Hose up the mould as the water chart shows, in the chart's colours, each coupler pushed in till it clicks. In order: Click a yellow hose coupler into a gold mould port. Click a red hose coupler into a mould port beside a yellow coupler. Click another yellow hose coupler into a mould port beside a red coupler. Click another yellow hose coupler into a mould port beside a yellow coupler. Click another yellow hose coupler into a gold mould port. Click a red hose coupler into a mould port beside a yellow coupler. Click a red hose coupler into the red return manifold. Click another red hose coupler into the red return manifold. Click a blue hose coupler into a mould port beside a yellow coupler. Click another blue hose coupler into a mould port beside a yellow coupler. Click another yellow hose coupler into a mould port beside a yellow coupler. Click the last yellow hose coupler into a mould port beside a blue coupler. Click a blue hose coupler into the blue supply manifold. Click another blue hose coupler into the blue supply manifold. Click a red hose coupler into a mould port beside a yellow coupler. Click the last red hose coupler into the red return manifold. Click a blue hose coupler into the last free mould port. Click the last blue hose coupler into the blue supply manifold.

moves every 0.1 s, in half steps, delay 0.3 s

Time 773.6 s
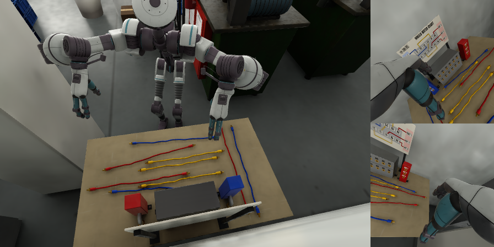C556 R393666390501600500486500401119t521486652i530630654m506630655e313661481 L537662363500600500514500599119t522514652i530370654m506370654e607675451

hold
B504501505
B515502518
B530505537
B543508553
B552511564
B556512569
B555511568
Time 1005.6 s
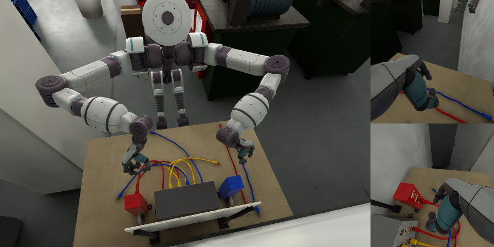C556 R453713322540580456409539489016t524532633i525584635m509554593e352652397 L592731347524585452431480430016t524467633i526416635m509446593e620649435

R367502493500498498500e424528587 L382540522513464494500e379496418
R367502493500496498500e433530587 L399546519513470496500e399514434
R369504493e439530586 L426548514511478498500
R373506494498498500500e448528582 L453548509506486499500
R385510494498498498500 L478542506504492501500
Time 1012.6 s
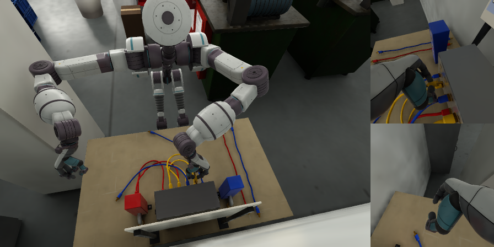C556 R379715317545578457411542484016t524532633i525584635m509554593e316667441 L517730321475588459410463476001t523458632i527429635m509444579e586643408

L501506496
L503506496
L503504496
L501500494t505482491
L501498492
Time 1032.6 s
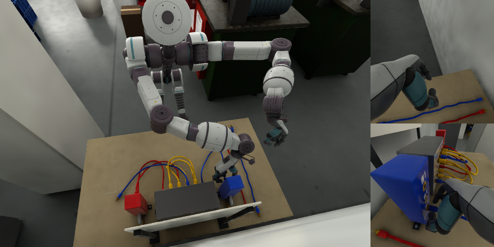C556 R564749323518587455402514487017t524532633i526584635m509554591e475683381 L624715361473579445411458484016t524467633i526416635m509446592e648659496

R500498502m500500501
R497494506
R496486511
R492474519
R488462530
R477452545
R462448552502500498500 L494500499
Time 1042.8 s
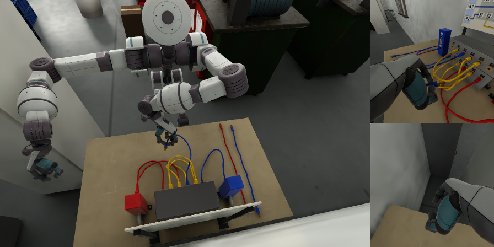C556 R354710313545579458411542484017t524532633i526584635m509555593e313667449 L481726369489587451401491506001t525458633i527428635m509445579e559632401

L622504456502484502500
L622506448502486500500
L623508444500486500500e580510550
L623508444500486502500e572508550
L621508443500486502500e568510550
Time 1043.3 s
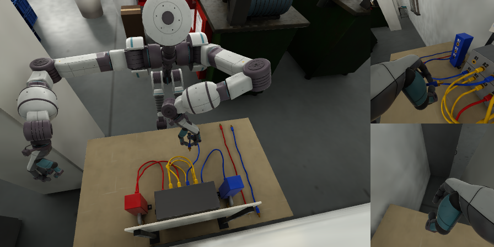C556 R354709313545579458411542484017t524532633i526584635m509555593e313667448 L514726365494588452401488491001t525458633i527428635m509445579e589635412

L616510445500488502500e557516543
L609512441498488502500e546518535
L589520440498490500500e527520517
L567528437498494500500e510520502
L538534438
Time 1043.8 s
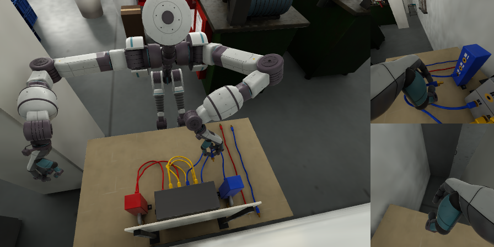C556 R354710313545579458411542484017t524532633i526584635m509555593e313667449 L545728351498588452403487479001t525458633i527428635m509445579e607638425

L521532443
L509526453
L505516464
L501506476
L498502487500500500500
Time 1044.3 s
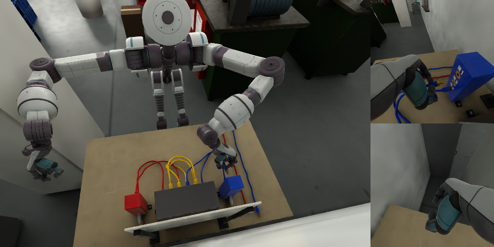C556 R354710313545579458411542484017t524532633i526584635m509555593e313667449 L560734337500588452404486475001t525458633i527428635m509445579e610644426

L499500494
hold
hold
hold
L498496500502504500500
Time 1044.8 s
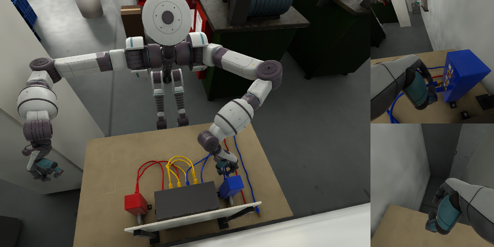C556 R354710313545579458411542484017t524532633i526584635m509555593e313667449 L561737330500588452404486475001t525458633i527428635m509445579e608646423

L494490497504508501500
L495490495504508501500
L499496494
L501502492
L501502492
L501504494
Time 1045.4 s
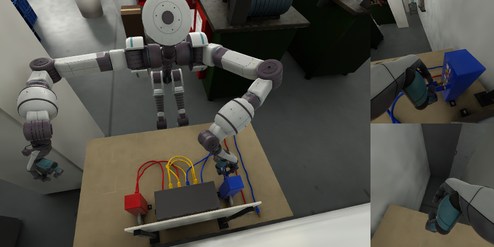C556 R354709313545579458411542484017t524532633i526584635m509555593e313667449 L560736329498589454403486478001t525458633i527428635m509445579e608645423

L503504496
L505506497
L505504497
L503502496
L501500494
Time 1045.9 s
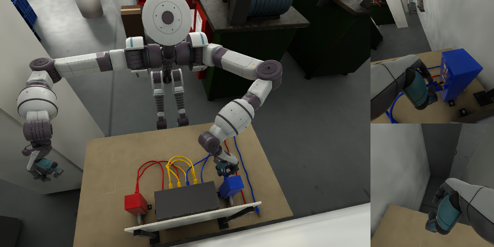C556 R354710313545579458411542484017t524532633i526584635m509555593e313667449 L561737327497589454403486479001t525458633i527428635m509445579e608646423

L500498492
L500500492
hold
hold
L501500496
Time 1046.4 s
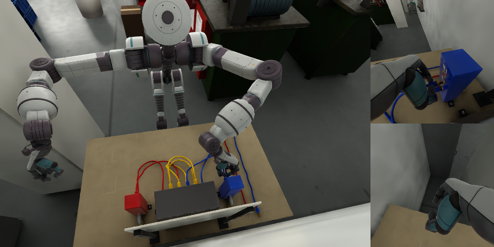C556 R354709313545579457411542484017t524532633i526584635m509555593e313667449 L561736327497589454403486479001t524458633i527428635m509445579e607646423

hold
L501500494
L502500490
L503500484
L504502480
L504500478
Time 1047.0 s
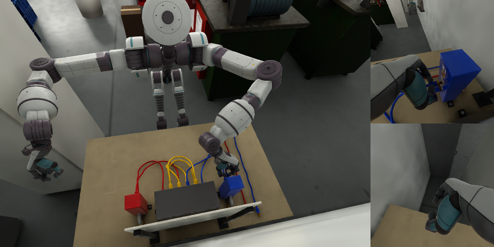C556 R354709313545579457411542484017t524532633i526584635m509555593e313667449 L561736326497589454403486479001t524458633i527428635m509445579e607646422

L504498478
L504496478
L504498480
L504502480
L505506485
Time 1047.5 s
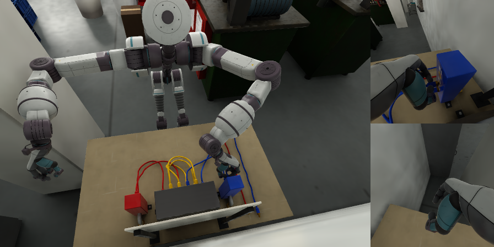C556 R354709314545579457411542484017t524532633i526584635m509555593e313667449 L562736324497589454403486479001t521457632i527428636m509445579e606646421

L506506489
L506506489
L504506489
L502502488
L500500488
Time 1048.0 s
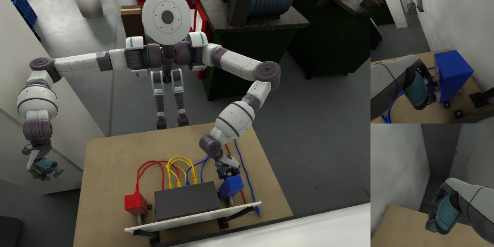C556 R353709314545578457411542484017t524532633i526584635m509555593e313667449 L562736323497589454403486479001t521457632i527428636m509445579e606647421

L501500494
L502502498
L501502504e500492502
L501502506
L501502506
hold
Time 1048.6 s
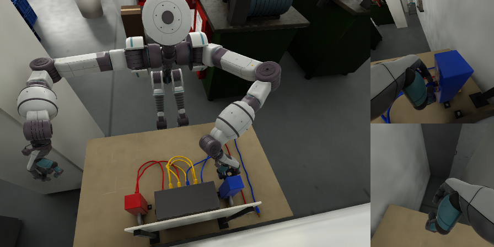C556 R354709313545579457411542484017t524532633i526584635m509555593e313667449 L562736323497589454403486479001t521457632i527428636m509445579e606647421

hold
hold
L500500500500500500500
hold
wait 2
L500500500
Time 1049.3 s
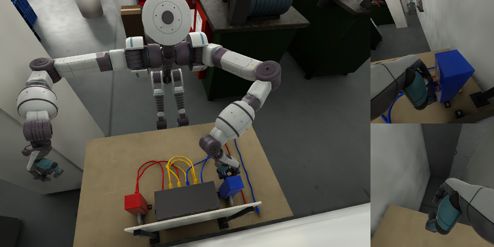C556 R354710313545579458411542484017t524532633i526584635m509555593e313667449 L562737323497589454403486479001t523458632i527428636m509445579e606646421

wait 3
Lt503482491i504518489m500499500
Lt502491496i502509495
Lt501500500i501500500m500501500
Lt500501500i500499500m500501500
Lt500501500
Lt500501500i499499500
Lt500502500i500499500
Lt500506501i499494500m500500502
Lt501510501i499489499m500501507
Li499490499m500500507
Lt501503500i499495500m500500508
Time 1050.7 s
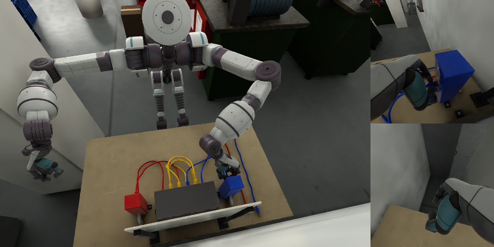C556 R354710313545579458411542484017t524532633i526584635m509555593e313667449 L562736323497589454403486479005t522460633i527426636m509445579e606646421

Lt501499500m500500507
Li500501500m500500506
hold
hold
Lm500500501
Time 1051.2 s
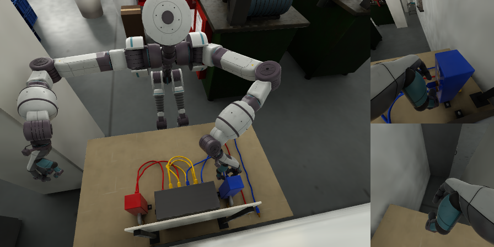C556 R354710313545579458411542484017t524532633i526584635m509555593e313667449 L562737323497589454403486479017t524468633i525416636m509446590e606646421

hold
R507502503500504500500 L502496502
R521502508500510502500 L500492508
R547506519499518504500 L501480516
R572508530499528504500 L499470526
R596514543499536504500 L505460540
R615516548499544506500e530472437 L512454553500500502500
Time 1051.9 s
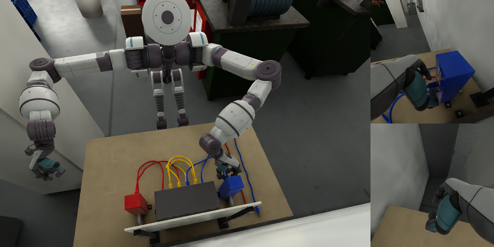C556 R356710314542579455410541488017t524532633i526584635m509555593e313667448 L561735324497589454403486479016t524467633i525416635m509446593e606645422

R624518552501548506500e545458415 L534452559499498504500
R628516553503548507500e560452397 L559460562499500508500
R628518553505548507500e575454386 L587470555498500510500
R629520551505550507500e588460378 L611478550498500512500
R629520551505550507500e601466377 L622482544498500512500
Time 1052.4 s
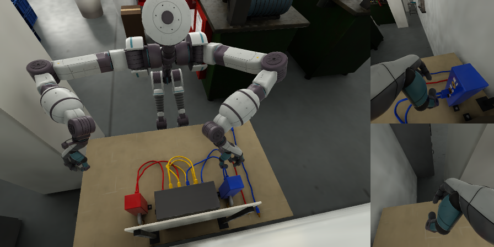C556 R381714325521580443410538520017t524532633i526584635m509555593e319662436 L566724336496588453404485479016t524467633i525416635m509446593e614640431

R629522551507548505500e614454381 L626484542496502511500e580548623
R627520551507548505500e627446390 L625482540496502511500e574556624
R627518549507550505500e637436400 L629484541495500513500e562552624
R627518551507550503500e645438411 L629482541495500513500e549540619
R627518551509550504500e647444424 L626482542494500511500e539538615
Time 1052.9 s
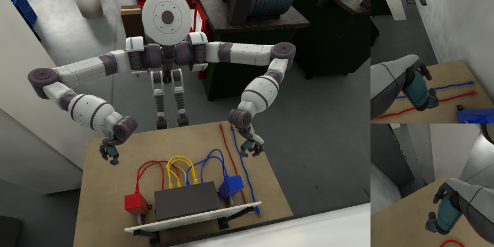C556 R412719339491581443425532557017t524532633i526584635m509555593e341651408 L594718348488586450405475480016t524467633i525416635m509446593e634644459

R625520550510550502500e637470434 L624482542494502511500e530538608
R623520548508550501500e625498442 L625484540496502511500e524540598
R623520548508550501500e613514450 L615482536496500511500e517534585
R623522548508550500500e608520457 L602484532496500509500e512536567
R624522546508550500500e600524464 L579488525497500507500e507532550
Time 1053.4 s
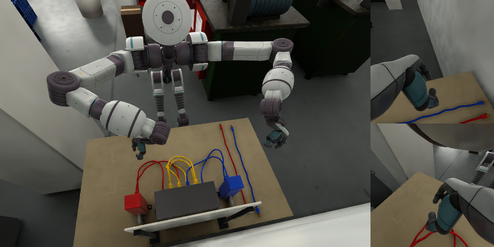C556 R443724353465583456456526586017t524532633i526584635m509555593e376638386 L627713358478582447408464483016t524467633i525416635m509446593e646655489

R623520548509550498500e593526471 L555494519497500504500
R623520548509548498500 L529496510498500502500
R621520547509548498500
R621522547507550495500
R621522547507550495500
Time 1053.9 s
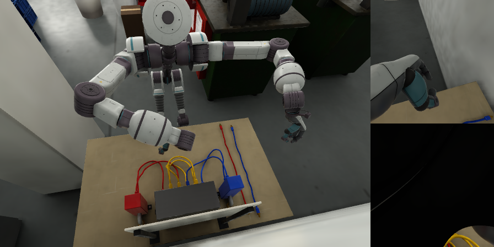C556 R474729366450584481496520598017t524532633i526584635m509555593e404643376 L648710365473579445411458484016t524467633i525416635m509446593e649663504

R621520547507550495500 L500500500
R621520549507550495500
R621520549505552493500
R621520547505552493500
R619520547505550493500
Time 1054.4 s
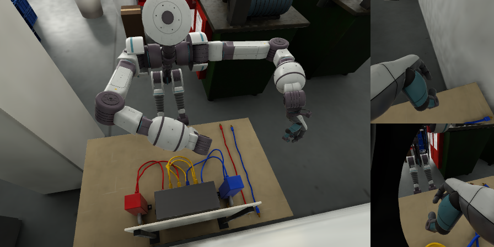C556 R504734380448585508538515591017t524532633i526584635m509555593e422651372 L649710365473579445411458484016t524467633i525416635m509446593e649664505

R619520549504550491500
R619520549504552491500
R619520551504552491500
R619518549504552491500
R619518551502550490500
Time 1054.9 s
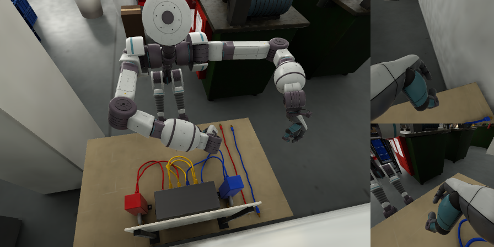C556 R535739393460586532573509567017t524532633i526584635m509555593e434658371 L649710365473579445411458484016t524467633i525416635m509446593e649664505

R609524547502548490500e540494505
R598532543500544490500e537490507
R575538533500534492500e529502506
R553538520500524492500e522508504
R528540511499514494500e516520501
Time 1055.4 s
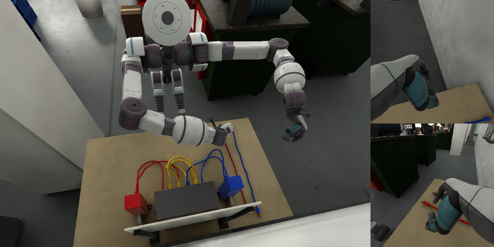C556 R565745406481586547595504531017t524532633i526584635m509555593e445661372 L649710365473579445411458484016t524467633i525416635m509446593e649664505

R512532502
R504520501
hold
R500502500
hold
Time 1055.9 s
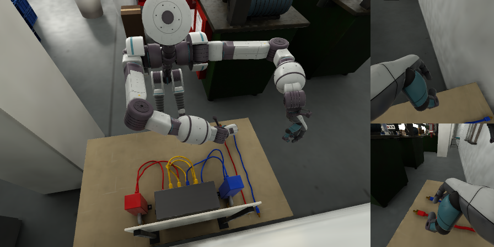C556 R575754411491587549598501517017t524532633i526584635m509555593e451663373 L649710365473579445411458484016t524467633i525416635m509446593e649663505

hold
R499502504
R496506511
R493514525
R489522539
R488530542
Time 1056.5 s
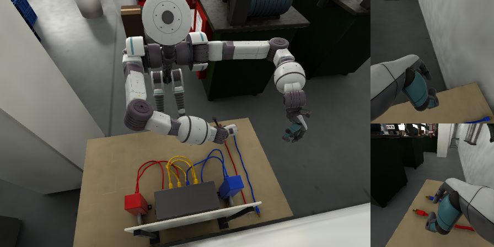C556 R575754411492587549599500517017t524532633i526584635m509555593e451664373 L649710365473579445411458484016t524467633i525416635m509446593e649663505

R489532537
R493534525
R498534512
R499530504
R500520500
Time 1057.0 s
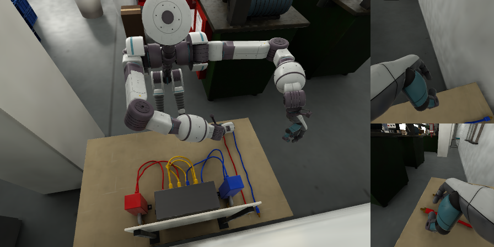C556 R573760419491587549599500517017t524532633i526584635m509555593e451664373 L649710365473579445411458484016t524467633i525416635m509446593e649663505

R500512500
hold
hold
hold
hold
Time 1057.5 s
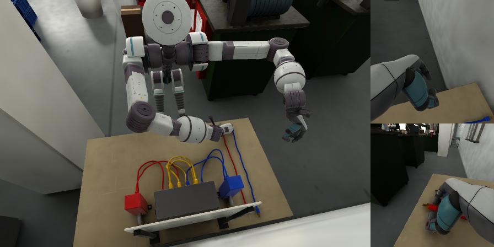C556 R572766421491587549599500517017t525532633i526584635m509555593e452668373 L649710365473579445411458484016t524467633i525416635m509446593e649663505

R500500498t499502501i499498501
R503498496t499505500i500495500
R503498496
Rt500503500i501495500
Ri500495500
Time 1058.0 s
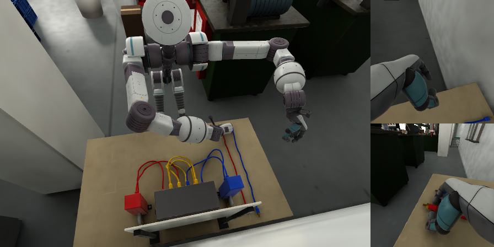C556 R572766421491587549599500517016t525533633i526584635m509555593e453668373 L649710365473579445411458484016t524467633i525416635m509446593e649663505

Rt500501500i500495500
Rt500502500i501495500
Rt500503500i501495500
Rt500504500i501495500
Rt500503499i500497499
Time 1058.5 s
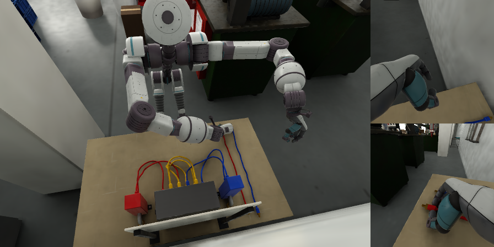C556 R573766420491587549599500517007t524538633i526575635m509555593e453668373 L649710365473579445411458484016t524467633i525416635m509446593e649663505

Rt501510495i501491494m500500497
R500498500t502517491i503484490m500499496
R500492500t503519490i504483489m500499496
R500482500t503519491i504481490m500500496
R498466500500498500500m500500496
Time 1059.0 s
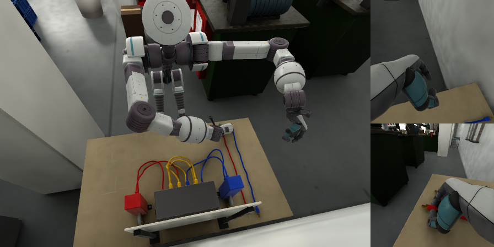C556 R573766420491587549599500517003t524540633i527572636m509555593e453668373 L649710365473579445411458484016t524467633i525416635m509446593e649663505

R498446500500492502500m500500496
R494420499500482502500i504482489m500500496
R492400500499472504500
R488384498499462506500m500500496e507458507
R484374497499454506500
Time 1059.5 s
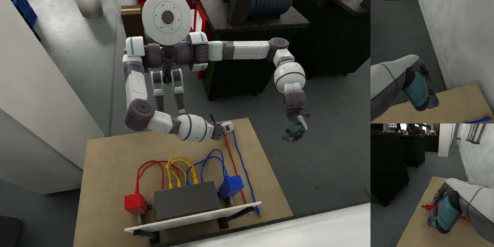C556 R572761420491587549598500518001t524541633i527571635m509554586e452663373 L649710365473579445411458484016t524467633i525416635m509446593e649664505

R482368499499448508500
R482368501497446507500m500501498
R482368501497446507500e543460520
R477376502497446507500e539500511
R465398503495444507500e537518507
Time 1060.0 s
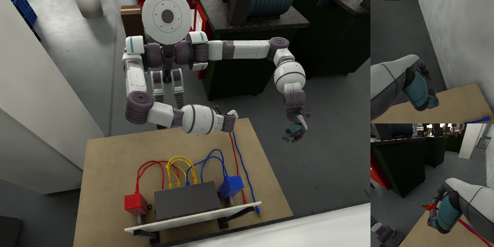C556 R568730420472587540586504550001t524541633i527570635m509554580e454651375 L648710365473579445411458484016t524467633i525416635m509446593e649663505

R453418503495442507500
R439446509495438507500
R430464513493436507500
R424476516491436504500
R420478515491436504500
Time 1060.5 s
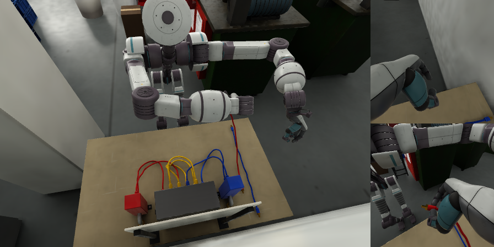C556 R559702420455587518553510584001t524541633i527570635m509555579e462647378 L649710365473579445411458484016t524467633i525416635m509446593e649664505

R418482515493436505500e492456511
R418482515493436503500
R418482515492436500500e477444512
R416482515492436500500e470426519
R416480515492436500500e463420522
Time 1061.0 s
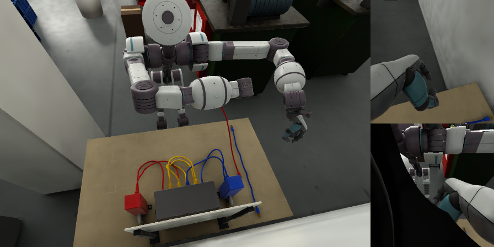C556 R540695422452587485501518598001t524541633i527570635m509555579e462640381 L649710365472579445411458484016t524467633i525416635m509446593e649664505

R416482515494438499500e455424522
R414482514494438497500e447428522
R412482512494438497500e439448513
R415482510496438497500e433472501
R416488502497440495500e424472506
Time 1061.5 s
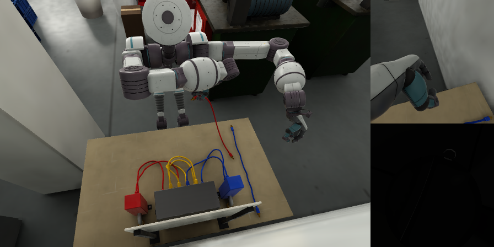C556 R519690424471585456449525582001t523541633i527570635m509555579e453622385 L649710365472579445411458484016t524467633i525416635m509446593e649664505

R424496483497446495500e411466509
R434506461498456498500e405490498
R448522429500466498500e401506495
R459536403500474498500e399514495
R467542384500480500500e404530490
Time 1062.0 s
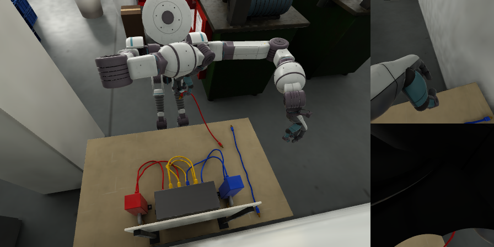C556 R501687425500584445418531548001t523541633i527570635m509555579e434612387 L649710365472579445411458484016t524467633i525416635m509446593e649664505

R468546380500482500500e409530495
R469548376498484498500e412526502
R471544376496484497500e416528502
R471546376498484498500e421546497
R469548376498484498500e425554496
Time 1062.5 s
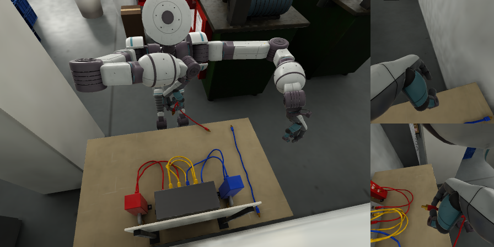C556 R491694403516584448409533524001t523541633i527570635m509555579e409617385 L649710365473579445411458484016t524467633i525416635m509446593e649664505

R469548374498484498500e433556498
R469548374496484497500e437552500
R469550374498484498500e445550502
R471548374498484498500e451544503
R472548377498484498500e459542502
